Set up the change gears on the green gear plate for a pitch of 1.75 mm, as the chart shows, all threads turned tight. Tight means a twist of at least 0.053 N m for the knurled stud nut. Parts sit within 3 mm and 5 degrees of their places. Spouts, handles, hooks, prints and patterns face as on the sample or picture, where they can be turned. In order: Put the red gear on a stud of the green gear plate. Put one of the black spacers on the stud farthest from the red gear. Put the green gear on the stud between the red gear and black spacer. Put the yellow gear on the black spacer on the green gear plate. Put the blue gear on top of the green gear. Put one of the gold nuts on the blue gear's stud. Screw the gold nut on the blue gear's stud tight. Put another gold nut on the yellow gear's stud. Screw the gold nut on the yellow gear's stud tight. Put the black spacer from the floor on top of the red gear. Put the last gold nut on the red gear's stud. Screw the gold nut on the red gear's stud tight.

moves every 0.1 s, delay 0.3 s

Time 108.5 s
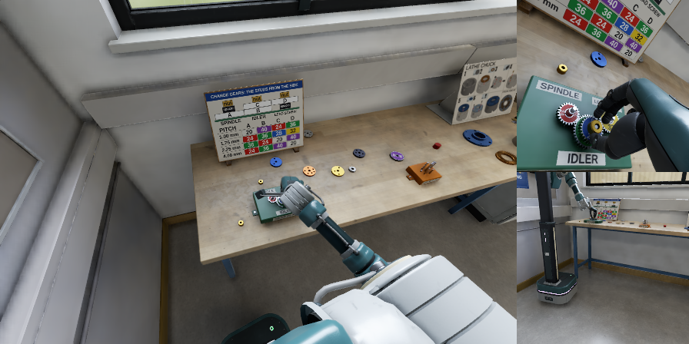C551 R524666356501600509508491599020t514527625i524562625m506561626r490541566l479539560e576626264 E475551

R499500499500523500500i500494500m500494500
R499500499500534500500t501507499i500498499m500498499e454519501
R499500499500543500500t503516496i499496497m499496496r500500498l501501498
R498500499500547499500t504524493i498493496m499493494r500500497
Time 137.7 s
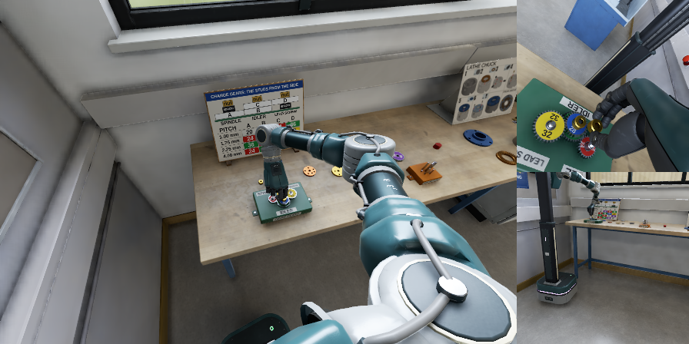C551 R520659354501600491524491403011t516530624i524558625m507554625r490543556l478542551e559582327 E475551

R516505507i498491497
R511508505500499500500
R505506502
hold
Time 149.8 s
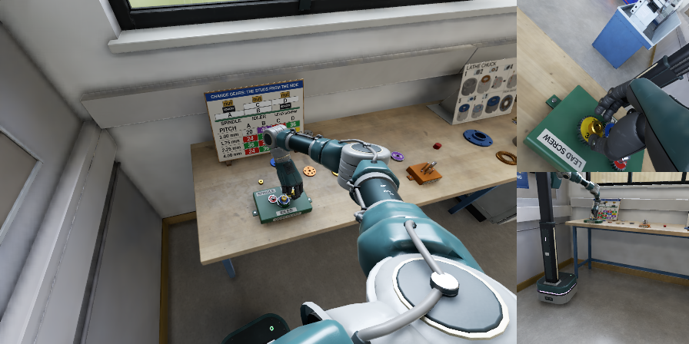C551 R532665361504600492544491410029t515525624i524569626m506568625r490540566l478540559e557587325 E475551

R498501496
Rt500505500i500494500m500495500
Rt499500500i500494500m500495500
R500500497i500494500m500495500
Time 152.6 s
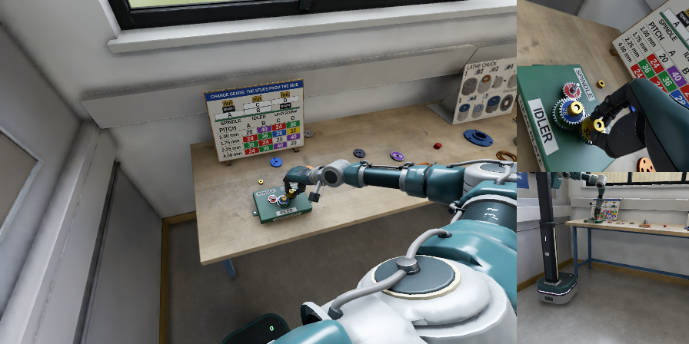C551 R532665362492600506421490561010t515531624i526556627m506556625r490541556l478542551e603573298 E475551

R501501493500518499500e502517487
R501501494500518499500
R501501495500518499500i490483493m499486493
R501501495500521499500
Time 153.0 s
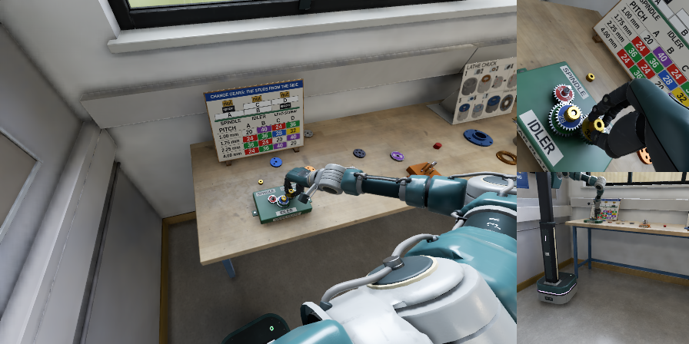C551 R531665361494600507438490578008t515531624i529553626m506556626r490543556l478542551e604577294 E475551

R501501495499535499500i490481492
R501501496499549500500t505518495i490479491m500485493
R501501496500556500500
R501501495500557499500t500519494i494477491m500490495
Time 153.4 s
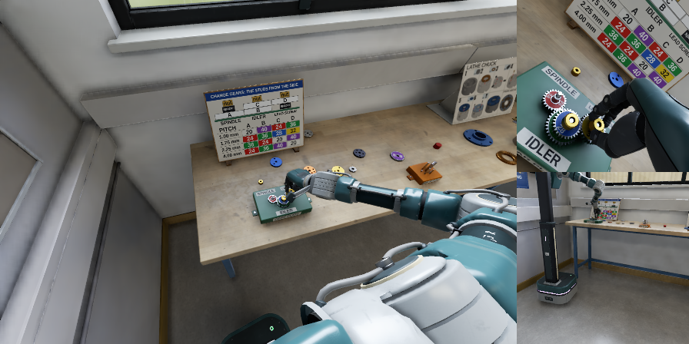C551 R531665361496600508464491593009t516532624i528555627m505556625r490543556l478542551e604584290 E475551

R499501495499558499500
R499500496499558499500
R499500496499557500500t494521493i500478491m500495497e434533513
R499500497499553499500t492521493m500497499e439521516
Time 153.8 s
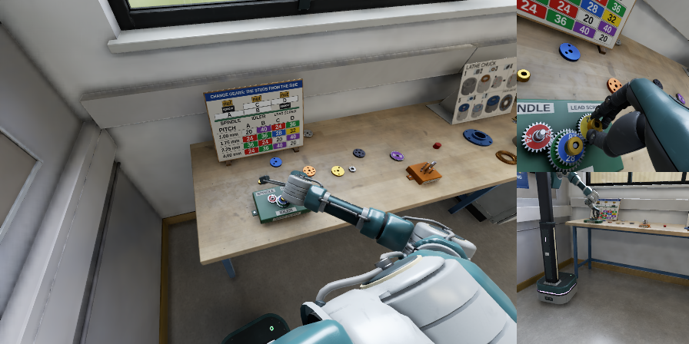C551 R532665362503600509542491590010t521529625i522558628m506552625r490543556l478542551e590607285 E475551

R498499498500539499500t490522493m500498499e449515510
R498498499500525500500i493479491e444522491
R500499498500519500500t499523493m500493496e443521484
R500499496499518499500t506522494i492483493m499490495e446513488
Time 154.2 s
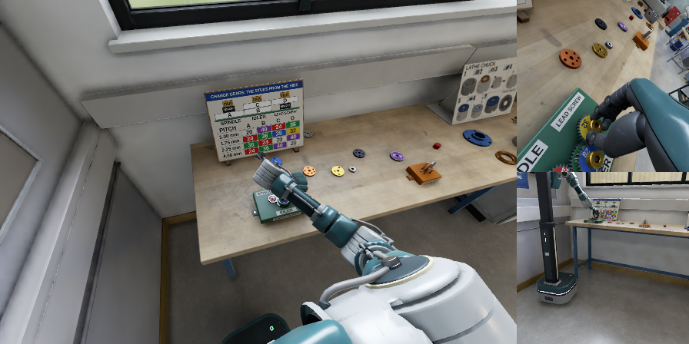C551 R533666361508600503594492534010t518528625i527555627m506551624r490543556l478542551e564623290 E475551

R500499496499517499500t508522493e451505495
R500499496500518499500e454501499
R501499498500527499500i490483492e441492508
R501498499500541499500e427478521
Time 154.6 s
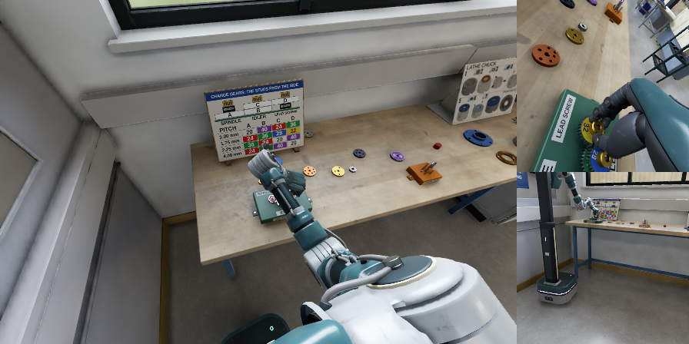C551 R533666361508600501600492505008t511529624i528551626m506553625r490543556l478542551e542630285 E475551

R500499498500546499500t508524493m500493496e432465532
R499499498500543499500t509522494i492486493m501495497e452460537
R499499498499531499500t510519495i493488494m501496498e473468530
R499499499500515500500i493489495
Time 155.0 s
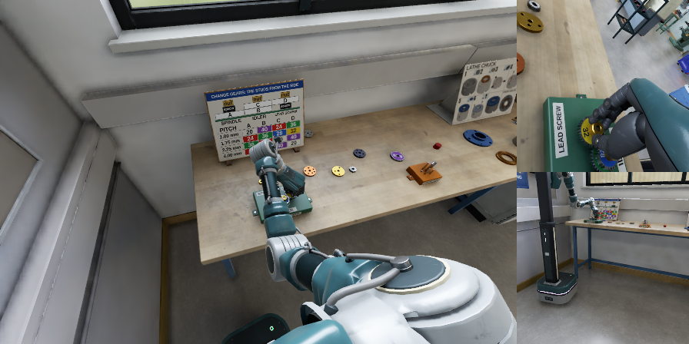C551 R534666361507600497591492459008t511528624i527550626m505552625r490543556l478542551e517626289 E475551

hold
Rt508521494i494484493
R501499499t507523493i494482492m499494497
R501498499t503512498i495491497m500497499
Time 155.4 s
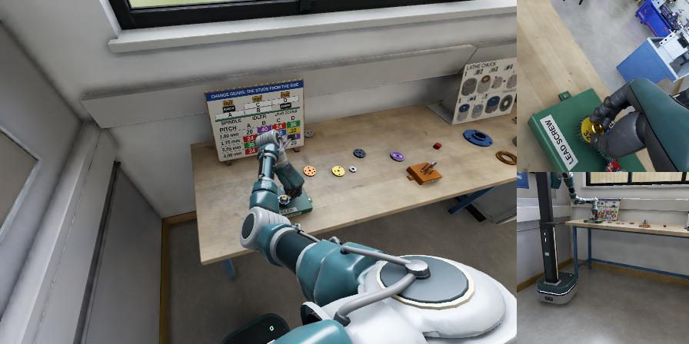C551 R533666361505600494569492428010t513527625i526553626m507553625r490543556l478542551e503614299 E475551

R501498500t500499500i498500500m500501500
R501497500t499499500i502500500
R501496500t499499500m500503500
R501495500500492499500t500498500i499502500m500503500
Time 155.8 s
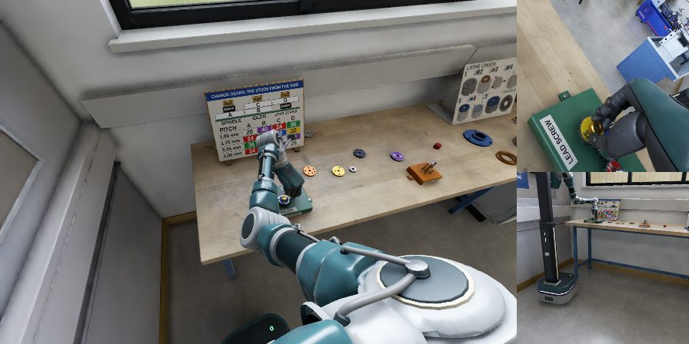C551 R533666361505600494569492429011t515527625i524555627m506552625r490543556l478542551e503614299 E475551

R500496500500479499500t500498500i500503500m500503500e509515484
R500497499501465500500t501494499i500514500m500512499r500498504l501498502e525530470
R501498498501453500500t501495499i500514499m500516499r500499504l501497503e545539462
R500499497500446500500t501499500i499510499m500511500r500498507l500498505e555537458
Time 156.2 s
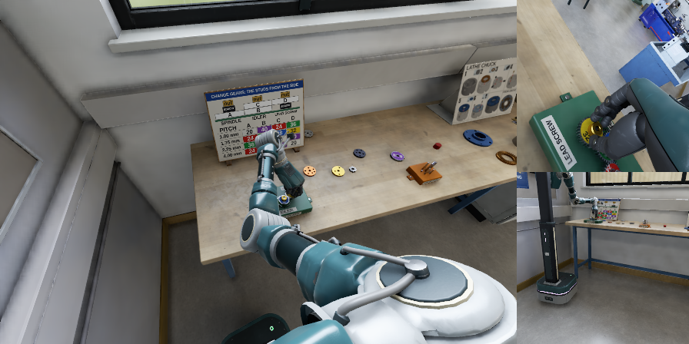C551 R533665361507600494575491434017t514524625i525555627m506556625r490543556l478542551e503615298 E475551

R498500496500443500500t501503500i499503499m500503501l500499504
R498499497500443501500t500505500i499500499r500500504e551520458
R499498499500444500500r500500502l501500502e568512467
R501499499501444500500r500500502l501500502e584501476
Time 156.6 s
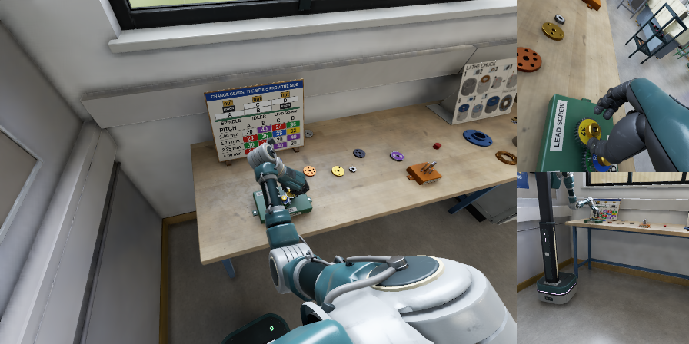C551 R534664361509600500600491498034t515520625i525569626m506570625r490541561l478539555e519629283 E475551

R502500499501443501500t500501500
R501499499500443501500r500500502l500500502e580482483
R501498500501444501500
R501499500501444501500
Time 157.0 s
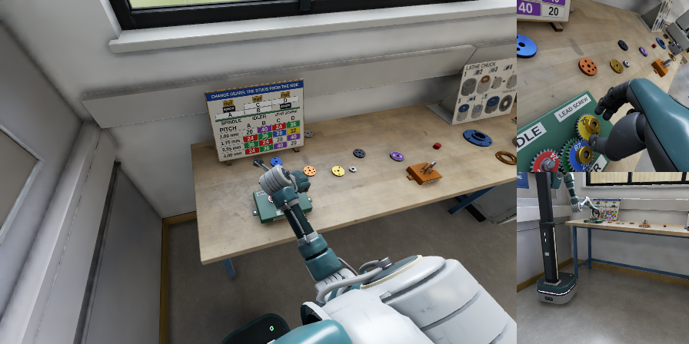C551 R533664361507600506568491573029t515524624i524568625m506568626r490541565l479539558e547635269 E475551

R501499501501443501500e579444517
R502497501501449501500
R502496502500459502500
R500497502500466502500i499499500
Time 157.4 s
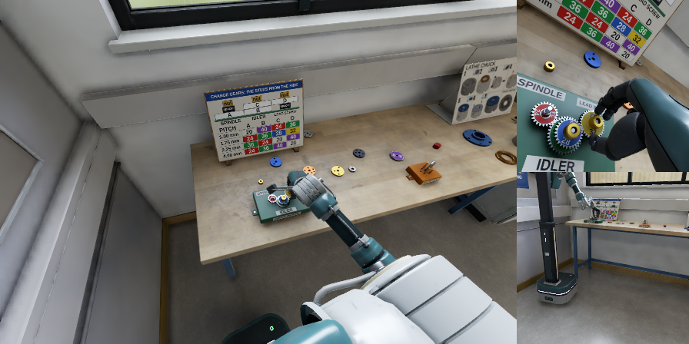C551 R532665361500600508491492599029t515525624i524569625m506568626r490541566l478539560e579624265 E475551

R500497502501468501500m500499499
R502497502501470501500
R503496503500472501500
R502496503500472501500
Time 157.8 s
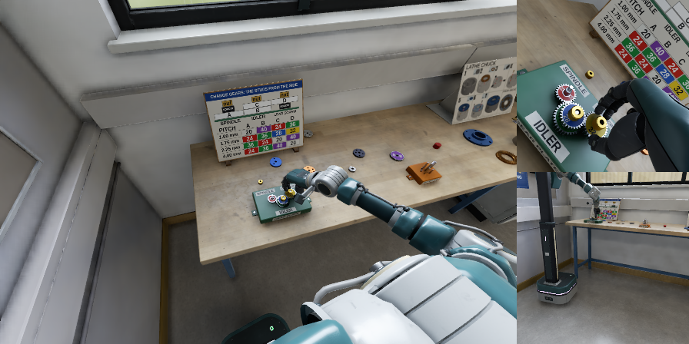C551 R531665360495600506436492576029t515525624i524568625m506569626r490541566l478539560e600600278 E475551

R500497502501469501500m500498499
R499498501501460501500
R498498500500452501500m500498500
R497497500500446500500
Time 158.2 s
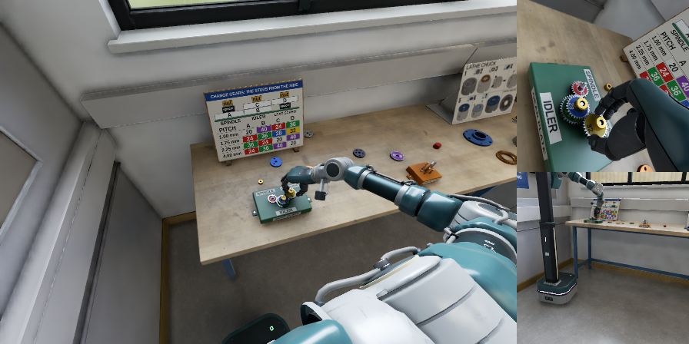C551 R532664361493600503410492543029t515525624i523568625m506569625r490541566l478539560e602589288 E475551

R497498500501444500500m500500501
R498498500501443500500
R499499500500443499500m500501500
R499499500500443499500
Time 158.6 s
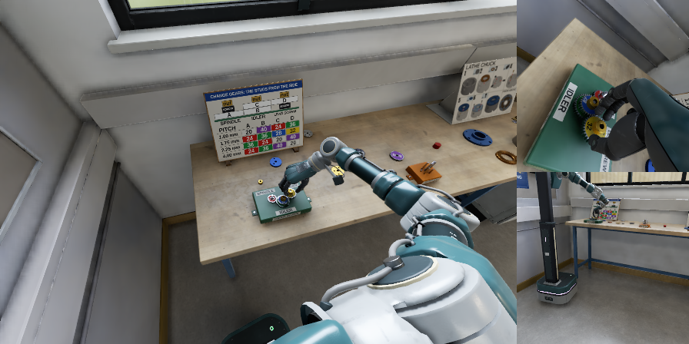C551 R532664361492600498404491474028t515525624i523568625m506567625r490541566l478539560e590598298 E475551

R499500499500443498500
R499500499501443498500
R499500499501443498500e469487520
R499500500501449499500e481482518
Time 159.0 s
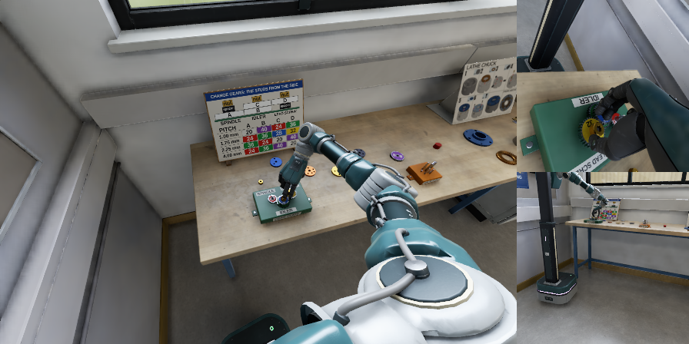C551 R531664361494600492454490411028t515525624i523568625m506568625r490541566l478539560e570598314 E475551

R500500500501458499500t500501500e490480515
R501500499500474499500
hold
hold
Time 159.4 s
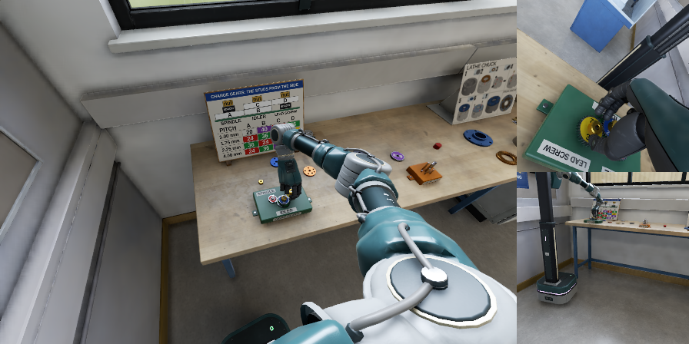C551 R532665361502600492529491405029t515525624i523568625m506568625r490541566l478539560e558593322 E475551

R499500498
hold
hold
R499500498t500505500i500496500m500495500e498496502
R498501497e498495503
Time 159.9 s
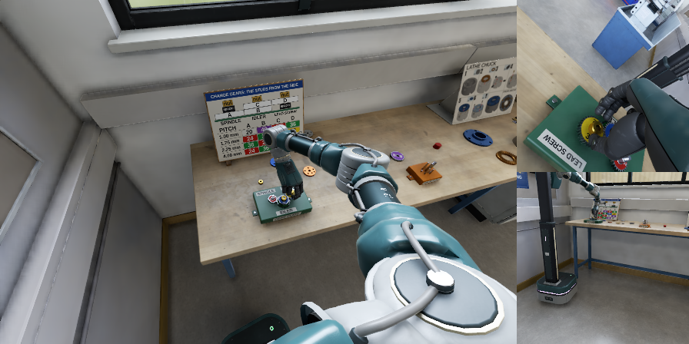C551 R532665361504600492544491410028t515525624i523568625m506568625r490541566l478539560e557590324 E475551

Rt500501500i500496500m500495500
Ri500496500m500495500
Ri500496500m500495500
R500500498500502500500i500496500m500495500
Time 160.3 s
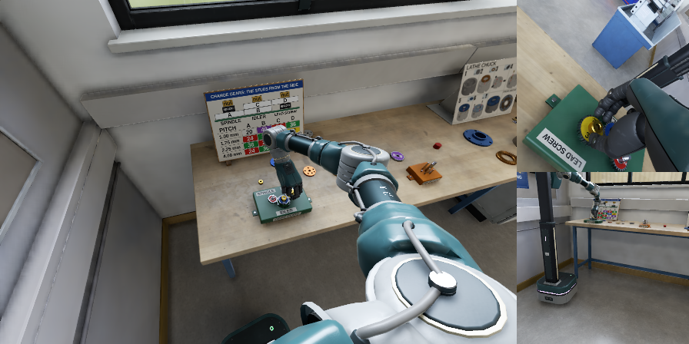C551 R531666360504600492544491410022t515527625i523565625m506564625r490541566l478539560e557588325 E475551

R500500498500513500500i500495500m500495500e499499500
R500500498501528500500i500496500m500495500
R501499498501542500500i500495500m500495500
R501500498500552500500i500495500m500495500
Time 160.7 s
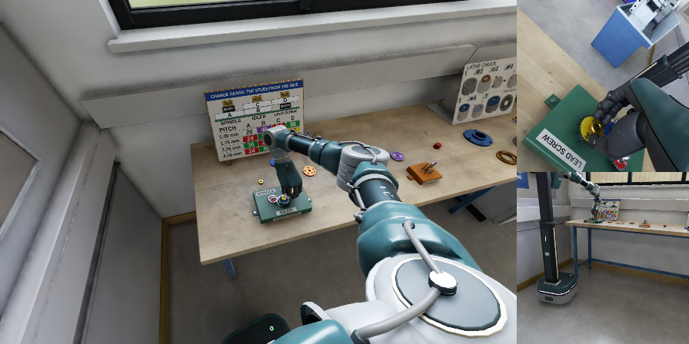C551 R531666360503600492541491409018t515526625i523560625m506558625r490541566l478539560e557588325 E475551

R502500498500556501500t501507499i500498499m500499499e531504486
R502501498500557501500t502516496i499496498m500496497r500500497l501501498
R502501497500557500500t504524493i498493496m499493495
R502500496499558500500t505525492i498492496m499491495r500500497l501501497
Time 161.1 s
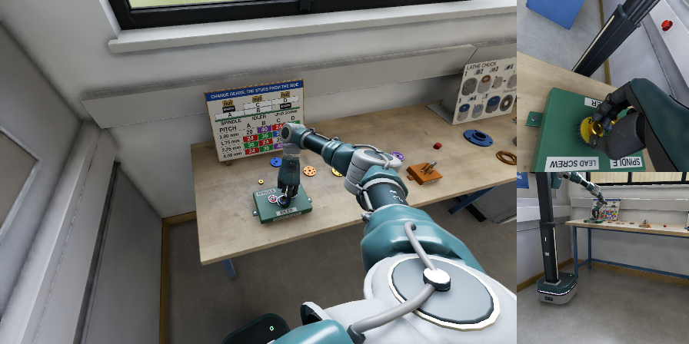C551 R531666360498600492478492403014t514525625i524556626m506553626r490541566l478539560e562590322 E475551

R503500496500558501500t506523493r500500497
R503500495500557501500i499492497l500500498
R502500495500556500500i499491497m500490495r500500497l500500498
R502501495500553500500t507520494m500488494r500500497l500500498e534472476
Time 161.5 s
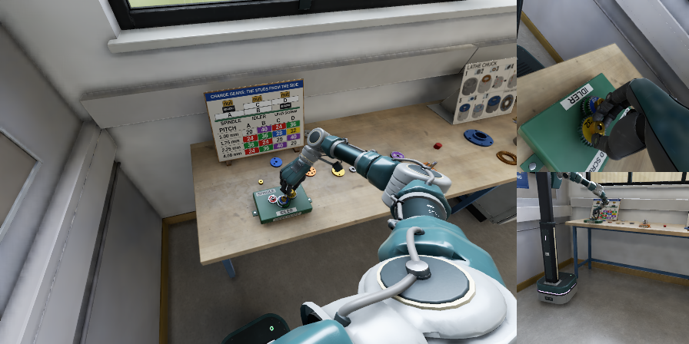C551 R531666361493600496413492451012t512528624i523556625m506554625r490541563l479540557e581590311 E475551

R502501494500541500500e521476487
R501501494500526500500i497489496m499486493r500501497l500501498
R501501494499518500500
R501501494499516500500
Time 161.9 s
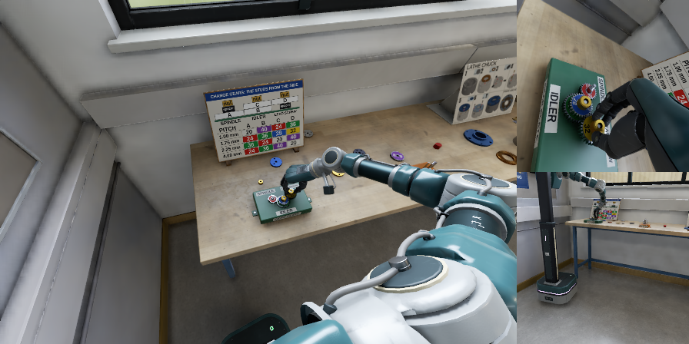C551 R531666362492600503404491526012t513531624i524558625m506557626r490541560l479540554e599582299 E475551

R501501494500516499500t505518494i498487495r500501498l500501498
R501501493500515499500
R500501493500515500500i498485494e503500496
R500501493499517500500e503509491
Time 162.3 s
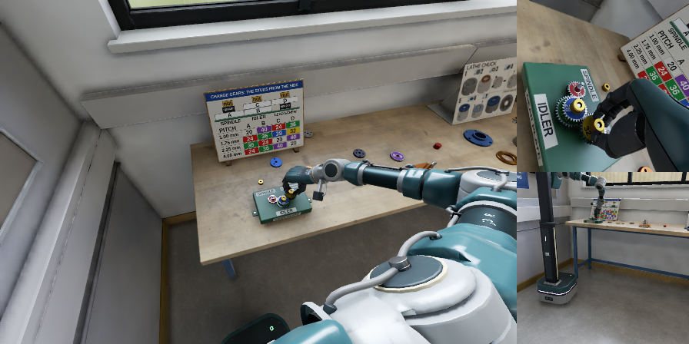C551 R531666362492600505415491552011t515531624i523559626m506556626r490542558l478541553e602577297 E475551

R500501493499518499500e503516487
R500501493500519499500
R500501494500519499500t501516495i496484494r500501499
R500501494500519500500
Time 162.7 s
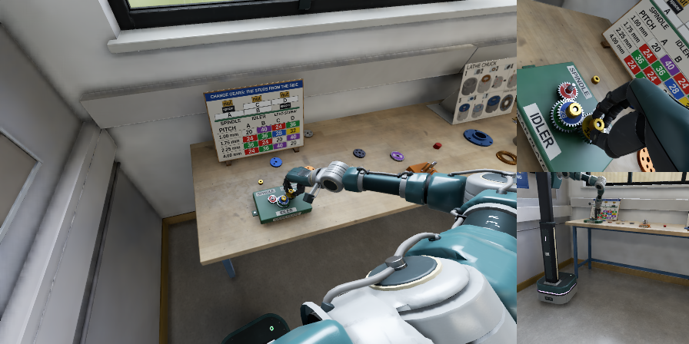C551 R531666361493600506430491571011t516532624i524560626m505555625r490542556l478542551e604576295 E475551

R500501494500520500500
R499501495499531499500
R500501495499546499500e476557477
R500500495500555500500e461567478
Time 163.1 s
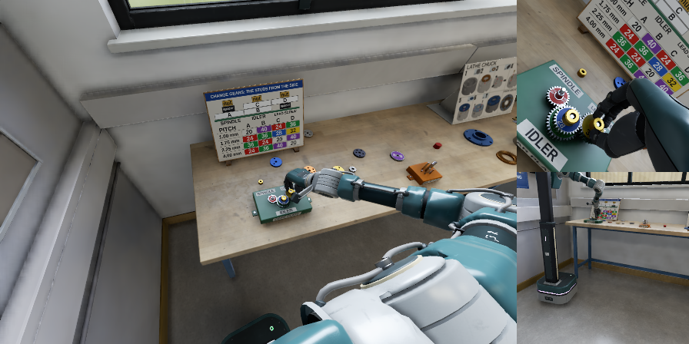C551 R531666361495600508452490587011t517532624i523560626m505555625r490543556l478542551e604584289 E475551

R500500495500558500500t499516495m500490495e448564488
R500500496500558499500e439555499
R500500497499558499500e433544508
R500500497499558499500
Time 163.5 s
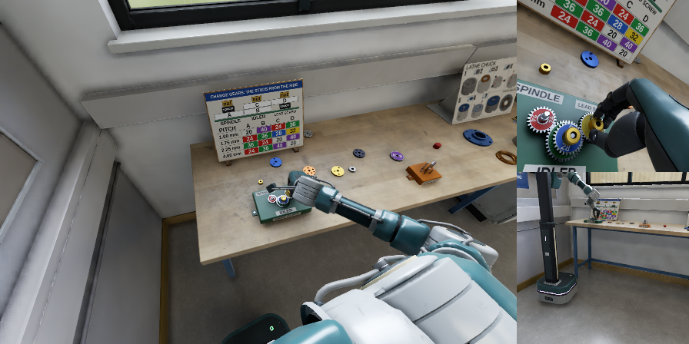C551 R532666362500600509516491598011t518531624i523560626m506554625r490543555l478542551e595604282 E475551

R500499497499556499500t497518494m499492496
R499499497499546499500
R499498499500533499500e454509509
R500498498500525499500e444512496
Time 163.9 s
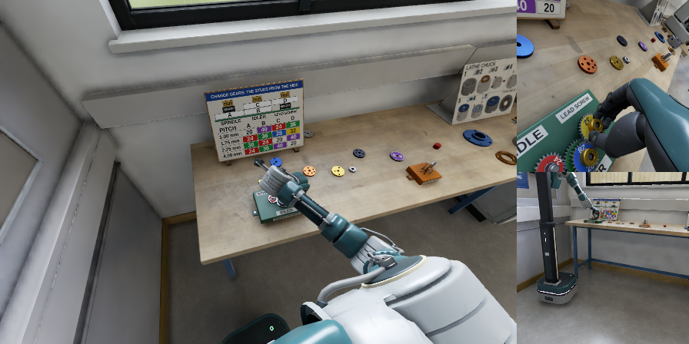C551 R533666362506600505584492554011t517530624i523558626m506552624r490543555l478542551e569624284 E475551

R500499497500523499500t500520494i499488495e436511491
R500499497500524499500e437503497
R501498499500533500500e429490510
R501498499500544500500e423474524
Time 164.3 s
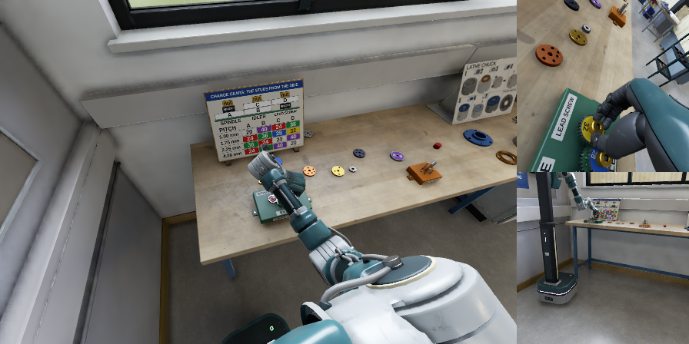C551 R533666361508600501599492508011t514529624i522557625m505552624r490543555l478542551e545629286 E475551

R500499498499546499500t503522493e435463534
R500499498499542499500e457461538
R500498498500528499500e478472528
R500498498500512499500t505521493
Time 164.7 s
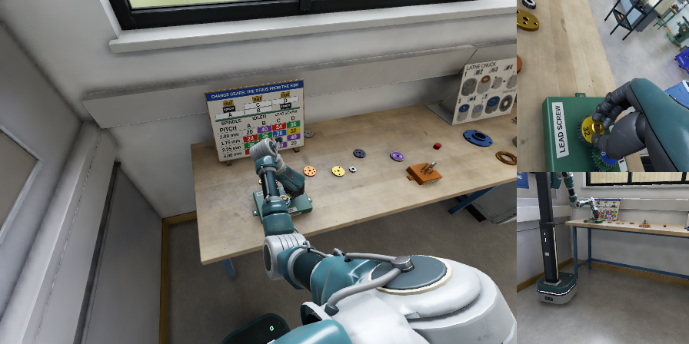C551 R534666361507600497589493456010t512528624i524556625m505552624r490543555l478542551e516626289 E475551

hold
hold
R501498499t503514496i498493497m500495497
R501497499t500503499i500498499m500499499
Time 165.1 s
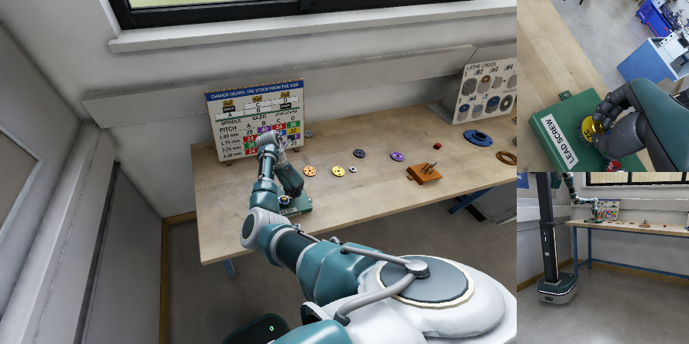C551 R533666361506600494570492429010t512529624i524556625m505553625r490543555l478542551e503615299 E475551

R501496499t499499500i500501500m500501500
R501495499500498500500t500499500i500501500m500501500
R501495499501488500500t500499500i500502500m500502500e505509491
R500497499501475500500t500499500i500503500m500502500e514522479
